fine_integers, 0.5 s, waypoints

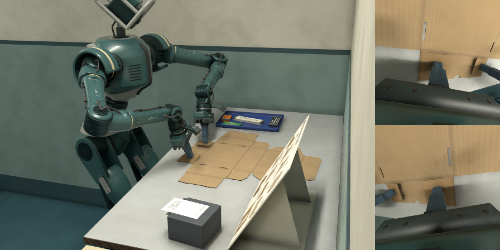R 394 -107 21, 15 35 -92, 12 -93 -34, 0. L 384 59 22, 19 -34 -92, 0 -94 34, 0. Base. Camera 1124 -1503 699, -44 83 -33, 89 46 -3
39406,-10735,2132,-27762,-1248,-2456,0,38361,5921,2160,27790,422,2699,0,0,0,0

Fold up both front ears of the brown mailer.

39934,-14242,6940,-28649,-1116,-2490,0,38334,10037,6866,28660,480,2656,32,16,20,3
